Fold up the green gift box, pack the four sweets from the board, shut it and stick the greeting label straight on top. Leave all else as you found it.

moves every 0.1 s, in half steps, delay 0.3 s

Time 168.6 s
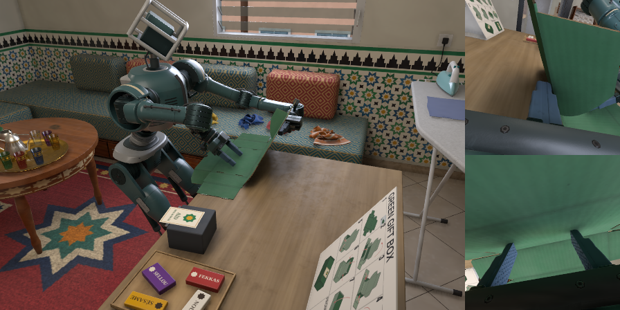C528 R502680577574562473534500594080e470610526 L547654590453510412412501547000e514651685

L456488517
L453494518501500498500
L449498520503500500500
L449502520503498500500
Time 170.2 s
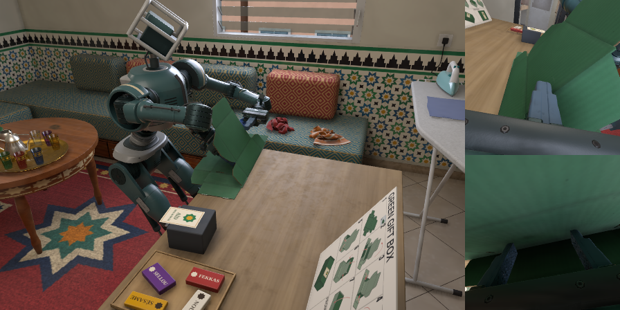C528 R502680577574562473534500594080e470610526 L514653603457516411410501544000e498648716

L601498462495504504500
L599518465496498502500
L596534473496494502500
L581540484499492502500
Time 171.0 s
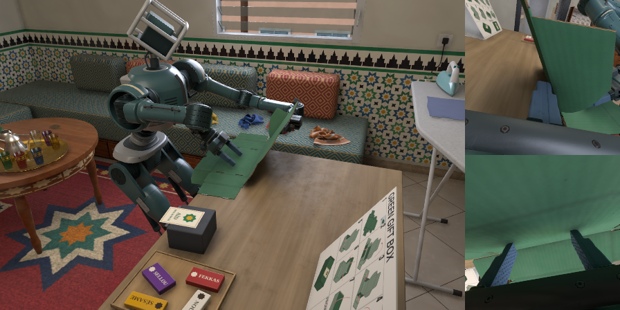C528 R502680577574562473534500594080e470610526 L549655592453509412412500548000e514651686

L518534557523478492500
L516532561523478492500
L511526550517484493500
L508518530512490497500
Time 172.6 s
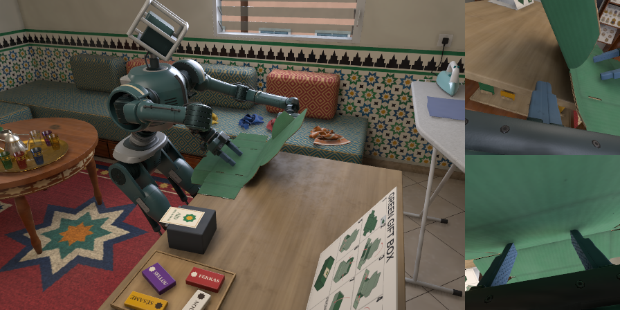C528 R502680578574562473534500594080e470610526 L557666608474531409404500528000e510648701

Le487540473
L501502498e487540471
Le486538468
L501500498e487538463
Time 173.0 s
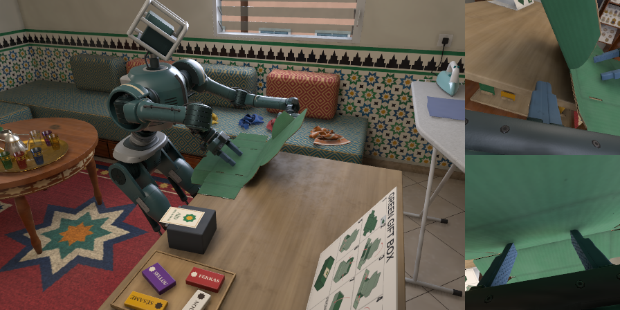C528 R502680577574562473534500594080e470610526 L557666607474531409404500528000e508654698

Le488536459
Le487534456
Le489530453
hold
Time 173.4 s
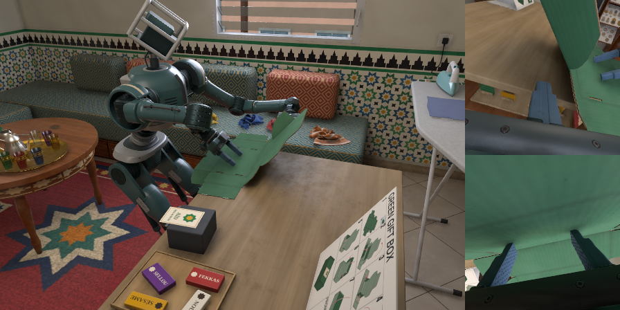C528 R502680577574562473534500594080e470610526 L557666607474531409404500528000e505662691

Le497508483
hold
hold
L503502500
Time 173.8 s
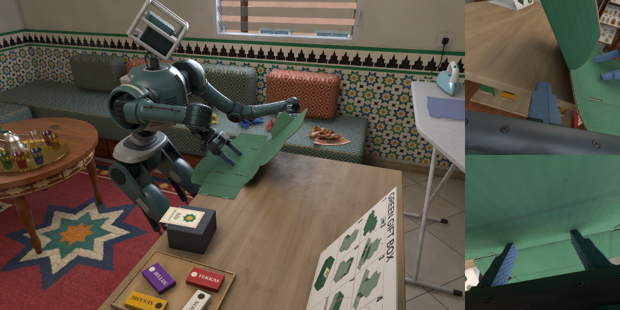C528 R502680577574562473534500594080e470610526 L557667607474531409404500528000e503668683

hold
R498524499507498515500 L493510500508498499500
R498526499508498523500 L482522502518494496500
R498528496511500530500 L472532502527490493500
R498530496511500533500 L468536504532490493500
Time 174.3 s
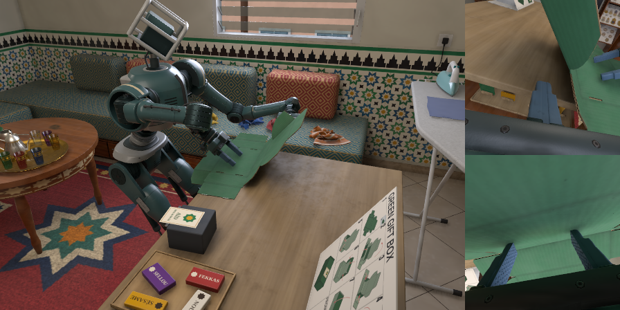C528 R502680578574562474534500594080e470610526 L557667608474531409404500528000e503668682

R498530496513500534500 L468534504532490493500
R497530498513498534500 L471528506526492494500
R497532498513498534500 L467510508515494496500
R497532498511498533500 L460492511
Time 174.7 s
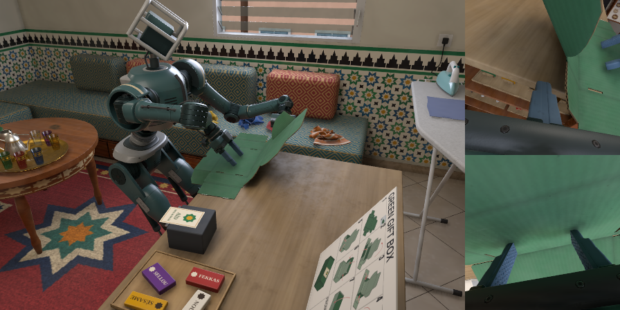C528 R503680577563575478533500594080e467607522 L550673608482550416402500521000e499670688

R497532498511498533500 L449480510496500502500
R497532498511498533500 L438472507492502504500
R495532496512496531500 L440468494490500503500
R495532496512496531500 L445470480492500501500
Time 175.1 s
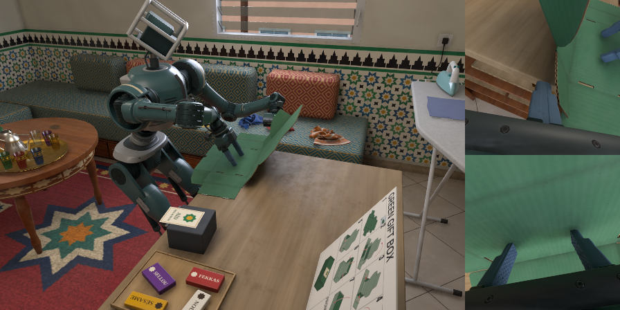C528 R503680577547587483533500594080e464605518 L543673610487558420401501517000e495671694

R497530498511496530500 L455480460
R496530499511496530500 L463486449
R494530498511496530500 L478496445
R494528498512496528500 L490502449
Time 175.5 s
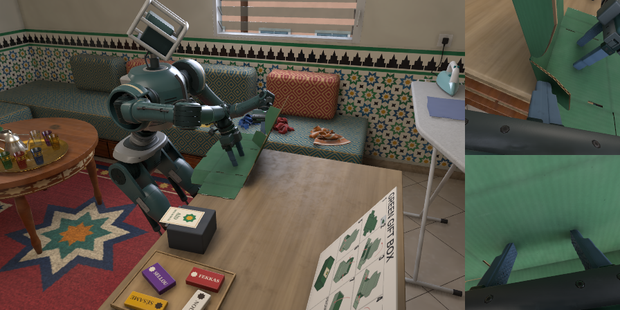C528 R503681577532594489533500594080e463605516 L532668609486554417401500517000e489674698

R494528498512496528500 L497506463
R494526498510496527500 L501504486
R494526498510496524500 L503498520
R494524498509496521500 L506494546
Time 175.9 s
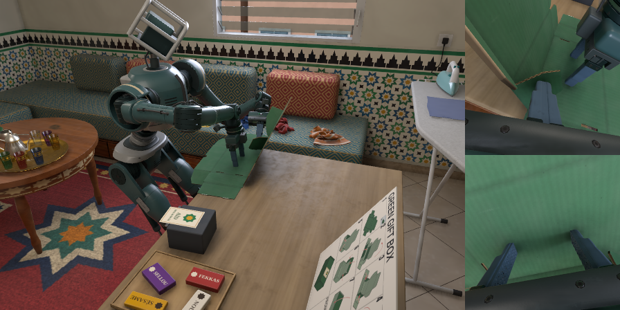C528 R503681577511599497533500594080e463606516 L526666598486553417401500517000e491675692

R494524498507496515500 L511494557
L514500557497500500500
L503504554493500503500
L487506552488498503500
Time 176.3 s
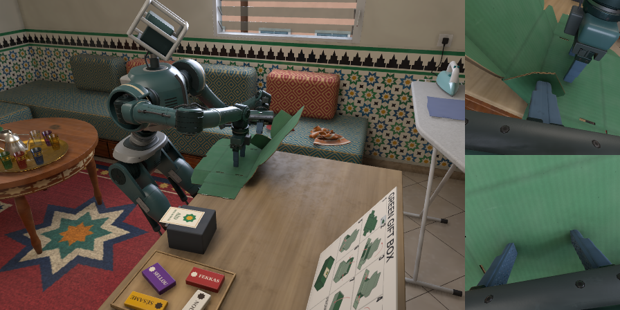C528 R503681577495600502532500595080e464609517 L527665603486553417401500517000e490675694

L466508561480494503500e416522545
L449510571473492503500e385528547
Re498506499 L435510574472494505500e368524540
L424510571474496506500e361518528
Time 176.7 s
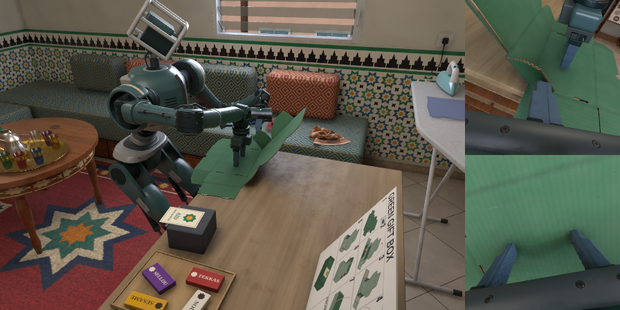C528 R503681577495600502532500595080e464609517 L526666615486547413401500516000e484675703

L414510561479498505500e361510516
L406510548483498503500
L406510538486500502500
L411510532489502502500
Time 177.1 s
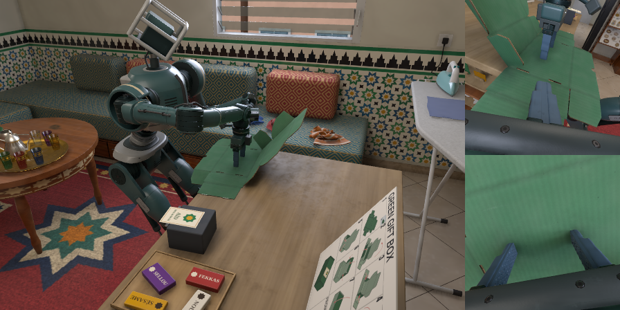C528 R503681577495600502532500595080e464608517 L511668631490530405401500511000e458680711

L431516524492502501500
L452528515492502501500
L474546506490502503500
L488560499489502502500e471508469
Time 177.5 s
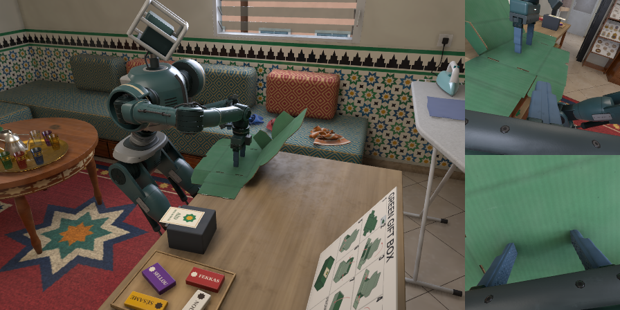C528 R503681577495600502532500595080e464608517 L492670639490521403401501510000e430678712

L498564496489500502500e485514469
L500558493492500501500e493514475
L495536476e495510479
L490514456
